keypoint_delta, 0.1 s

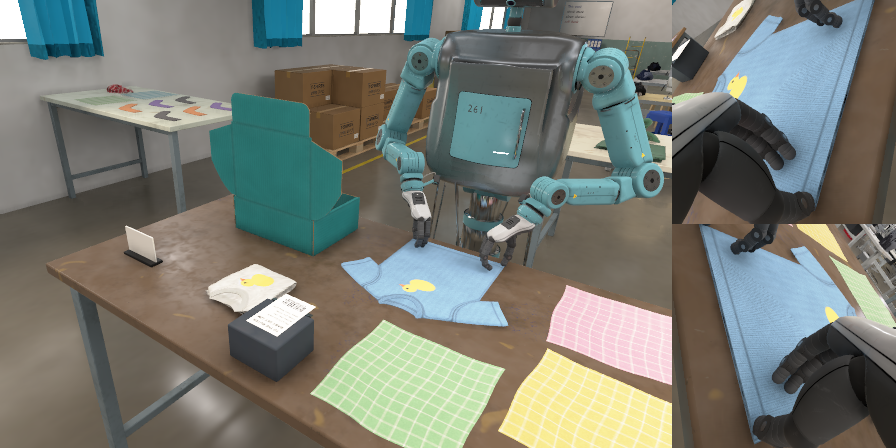R 256 578 1173, 0 100 0, 11 0 -99, 35, tips 15 22 124, 21 71 125, 4 72 125. L 440 578 1046, 0 100 0, 96 0 28, 34, tips 15 -22 124, 21 -71 125, 4 -72 125. Base. Camera 1395, 1 42 91, 100 -3 0

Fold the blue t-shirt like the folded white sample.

R500502500500500505501500496t500501500i500499500m500499500 L500502500496499499504499501t500500500i500500500m500501499 B500500500
